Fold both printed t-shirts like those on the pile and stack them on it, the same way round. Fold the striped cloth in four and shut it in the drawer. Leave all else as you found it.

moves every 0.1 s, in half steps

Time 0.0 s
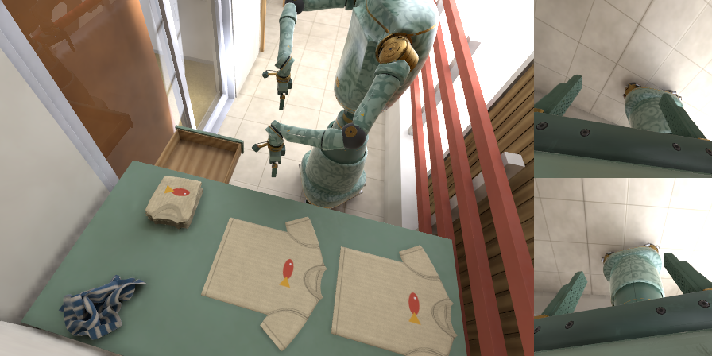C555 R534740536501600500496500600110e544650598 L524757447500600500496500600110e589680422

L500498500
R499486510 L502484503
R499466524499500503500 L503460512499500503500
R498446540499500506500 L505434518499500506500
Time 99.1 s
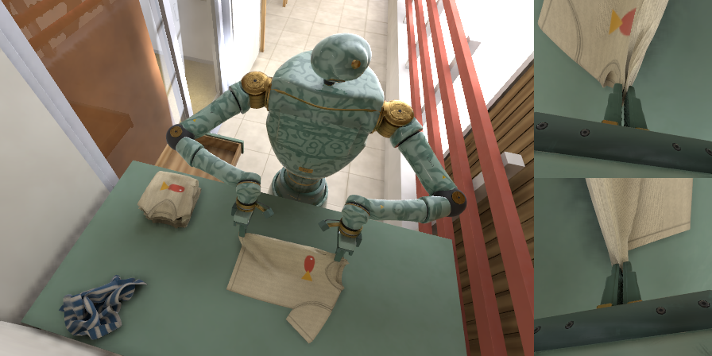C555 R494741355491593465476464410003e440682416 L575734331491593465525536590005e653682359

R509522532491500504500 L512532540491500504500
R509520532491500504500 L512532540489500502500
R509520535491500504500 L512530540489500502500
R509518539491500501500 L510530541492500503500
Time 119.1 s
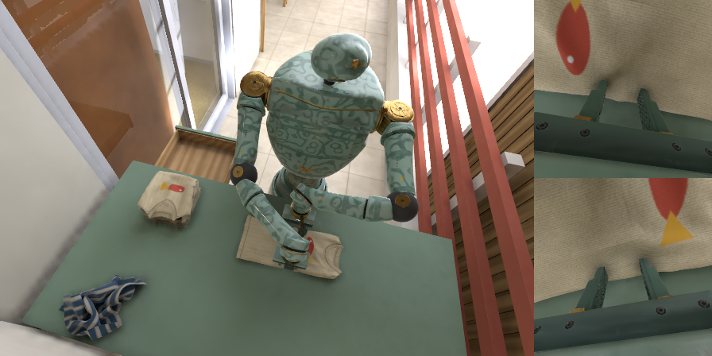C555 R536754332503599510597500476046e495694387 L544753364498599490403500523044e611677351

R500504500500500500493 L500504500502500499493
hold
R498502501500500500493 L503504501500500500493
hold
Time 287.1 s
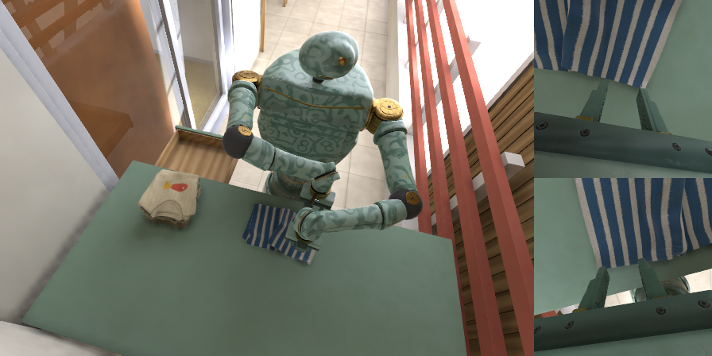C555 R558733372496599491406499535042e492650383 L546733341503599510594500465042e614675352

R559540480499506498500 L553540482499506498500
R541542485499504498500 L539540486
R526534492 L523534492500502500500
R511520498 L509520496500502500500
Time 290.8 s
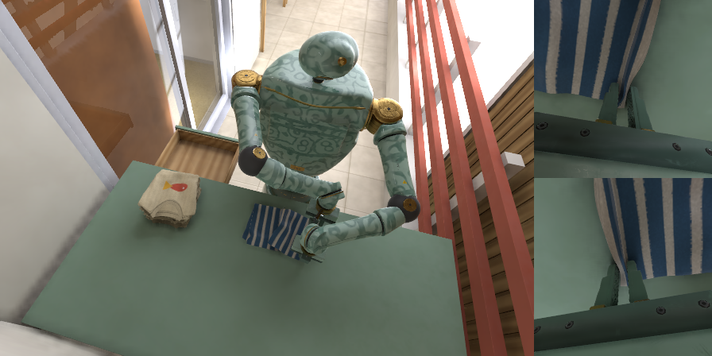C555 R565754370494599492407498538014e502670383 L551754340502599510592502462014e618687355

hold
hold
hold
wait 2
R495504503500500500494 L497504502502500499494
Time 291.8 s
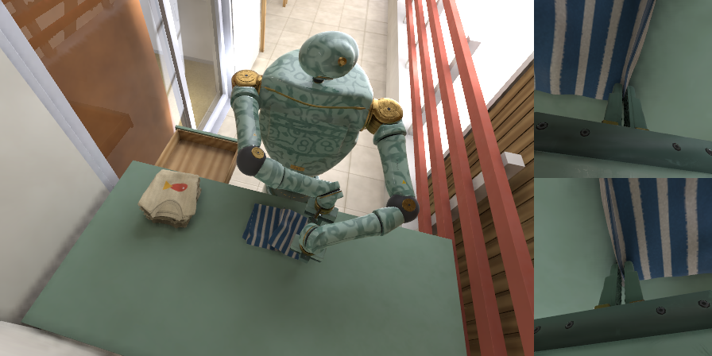C555 R563754370494599492408498538006e501669383 L550753340501599511592503462005e618687355

L500504500499500498490
hold
hold
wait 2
R497490502 L497492502
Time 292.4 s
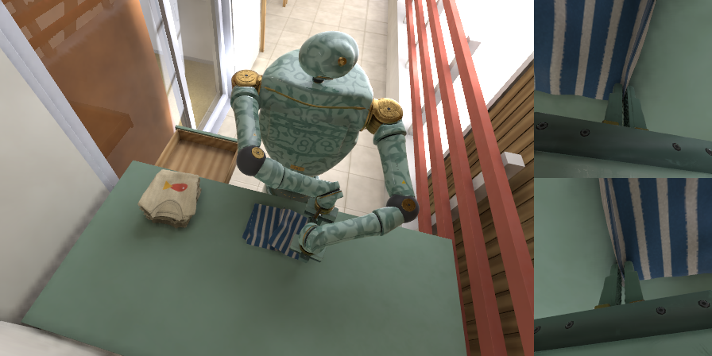C555 R563754370494599492408498538006e501669383 L550753340502599510592503462004e618687355

R493476504 L494476502
R492458506500500500490 L492460503
R490448507 L492450506
R490446507 L489446505
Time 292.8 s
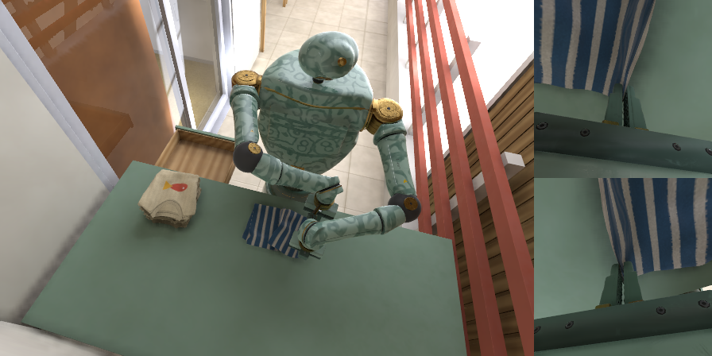C555 R562748371494599491408498538005e499663382 L549748341502599510592502462004e617683354

R489448505 L489448505
R492458506 L492458503
R496470505 L495470503
R499484503 L497484502
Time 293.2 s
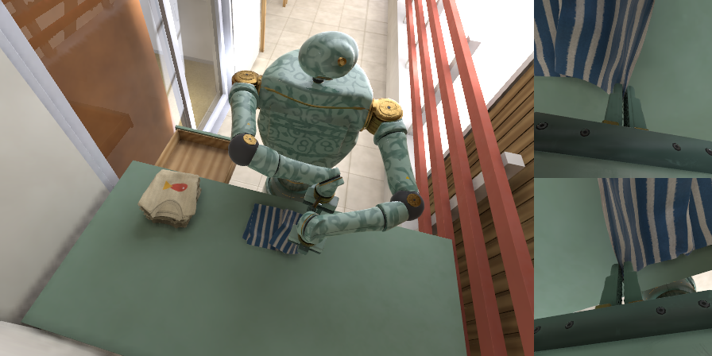C555 R560737372494599492408498538005e496656383 L547737341502599510592502462004e617678353

hold
hold
hold
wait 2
R494484502500498500500 L496484501500498500500e498500501
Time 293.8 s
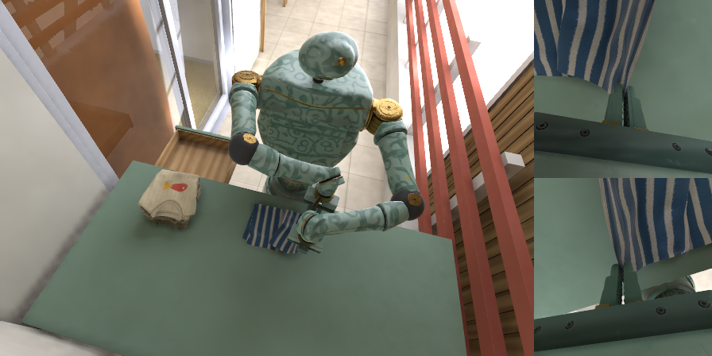C555 R560737372494599492408497538005e496656383 L547737341502599511592502462004e616677353

R489466502 L494466502
R486450504500496500500 L489450502500496500500
R483442507500496500500 L488440503499496498500
R482438505499496498500 L485436503499496498500
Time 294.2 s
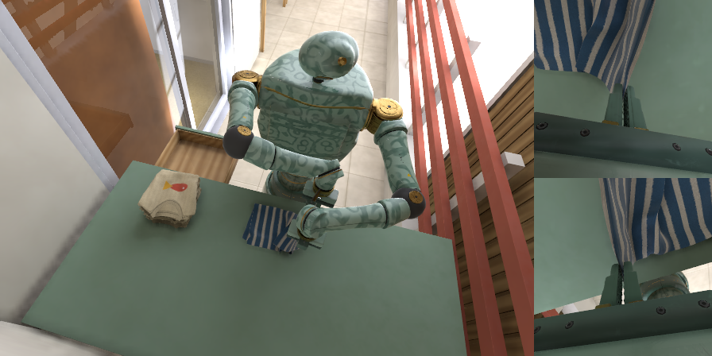C555 R557727372495599491407498536005e492649384 L545727342502599510593502464004e615673352

R482436505500494500500 L485436503499494498500
R480436506500494500500 L485436503
R480438506500496500500e472468512 L485436503500496500500
R477440505500496500500e468468514 L483438504500494500500e493482500
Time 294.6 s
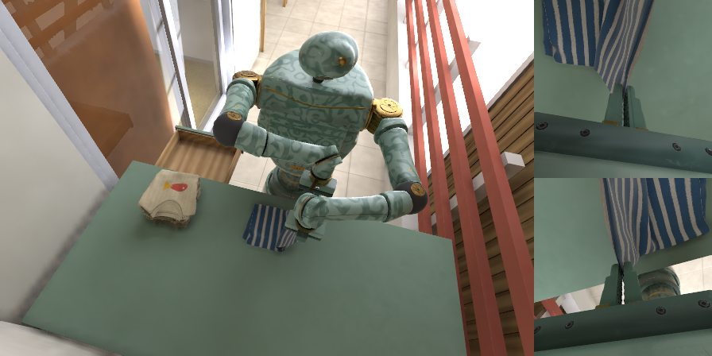C555 R553715373496599490406499533005e486640386 L542715342502599510594501467004e612664351

R476440507500496500500e471464517 L481440503e477464501
R474440508500496500500 L477440505501496497500
R471442510500496500500 L474440508
R468444509502496499500 L471444507499496498500
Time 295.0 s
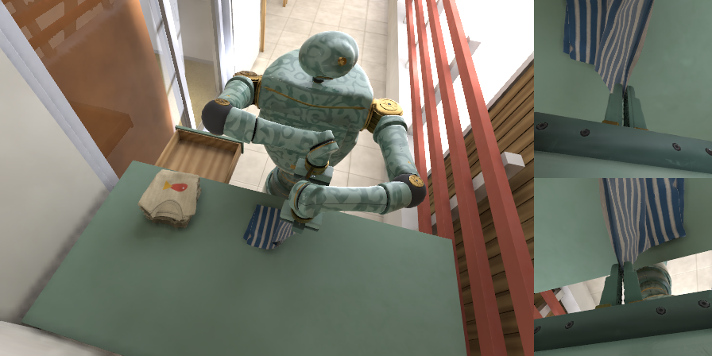C555 R547700375497599490405500530005e478632391 L537700343503599510595501470004e606656352

R466444506502496499500 L470444505500494500500
R465446509500496500500 L470444505
R468446509501496502500 L471446507500496500500
R474456508501496502500 L476456507
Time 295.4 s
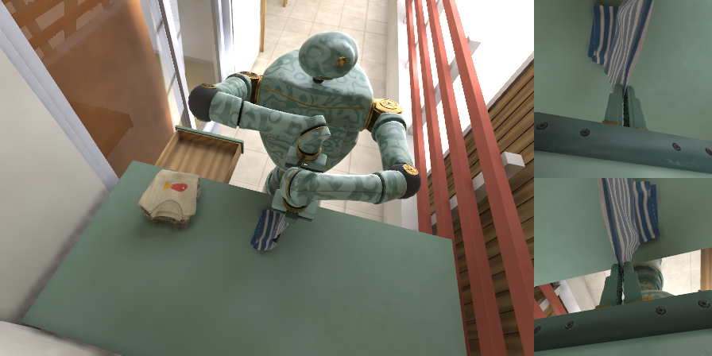C555 R540690376498599490404501527005e471625396 L531690344502599511596501473004e599648354

R480470506 L483470504499498498500
R491484504 L493484500
L498494501
hold
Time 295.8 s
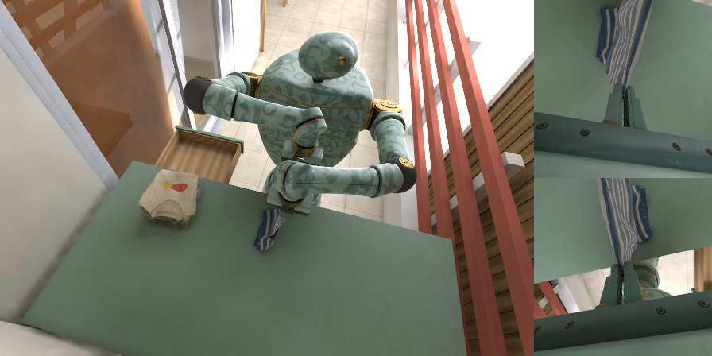C555 R537684377498600491404500526005e468623399 L528684345503599510597500474004e596645355

hold
hold
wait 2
R501494502 L500494500
R499484503e502476511 L501484502e502480506
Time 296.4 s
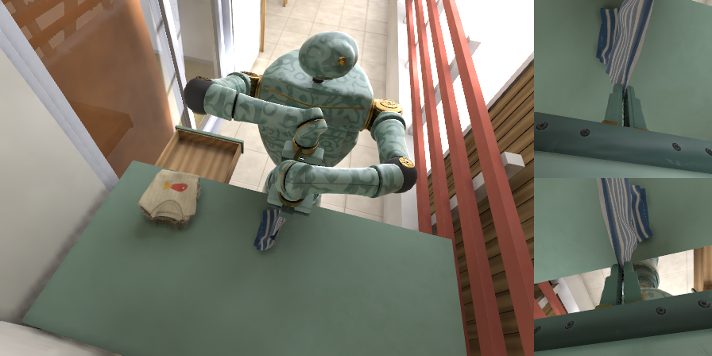C555 R537684377497600491404500526005e468623399 L528684345503599510597500474004e596644355

R499472503498498501500e506452520 L499472503498500501500e503460512
R501462504e508440523 L501460504e502446518
R503454505e509438525 L502452503e500440519
R501444502e508438526 L500444500e497436521
